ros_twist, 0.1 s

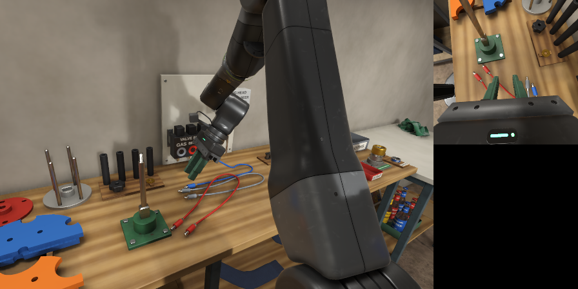R 565 -6 1001, 3 54 -84, 100 -4 1, 30. Camera -17 212 1360, 82 -42 -39, -43 -90 7

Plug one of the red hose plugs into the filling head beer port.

twist: {linear: {x: -0.077, y: 0.053, z: -0.031}, angular: {x: -0.11, y: 0.01, z: 0.70}}
gripper: {position: 0.030}
